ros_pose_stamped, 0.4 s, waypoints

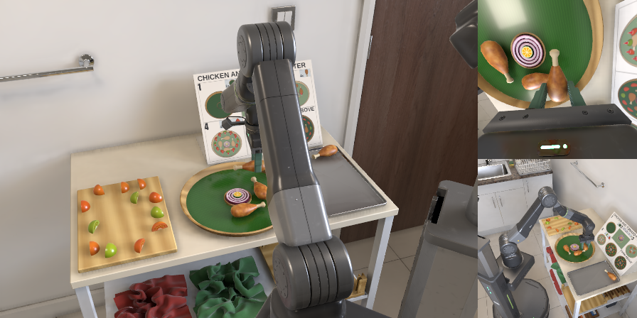R 408 -461 81, 0 0 -100, 61 -79 0, 40. Base. Camera -109 560 866, 41 -72 -56, -87 -49 -1
pose: {position: {x: 0.4080, y: -0.4611, z: 0.0805}, orientation: {x: 0.947, y: 0.322, z: -0.001, w: 0.002}}
gripper: {position: 0.0401}
base: {forward: 0.0000, left: 0.0000, turn_left: 0.000}

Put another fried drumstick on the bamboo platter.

pose: {position: {x: 0.4629, y: -0.4320, z: 0.0616}, orientation: {x: 0.914, y: 0.406, z: 0.000, w: 0.000}}
gripper: {position: 0.0364}
